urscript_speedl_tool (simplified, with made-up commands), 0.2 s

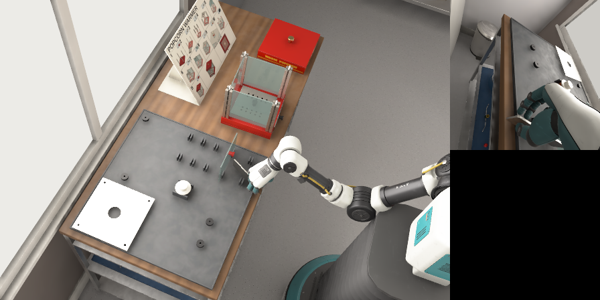R 245 1528 763, -1 99 14, -82 7 -56, 13, tips 15 32 124, 24 60 125, 6 60 125, -10 41 61, -22 39 55. Base. Camera 1583, 7 86 51, 100 -8 0

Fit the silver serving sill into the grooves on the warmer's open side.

speedl(in_tool([0.000, 0.000, 0.000, 0.00, 0.00, 0.00]), a=5)
rq_move(220)
set_thumb([0.000, 0.000, 0.000])
set_index([0.000, 0.000, 0.000])
set_middle([0.000, 0.000, 0.000])
set_ring([0.000, 0.000, 0.005])
set_little([-0.004, 0.001, 0.011])
set_base([0.000, 0.000, 0.00])
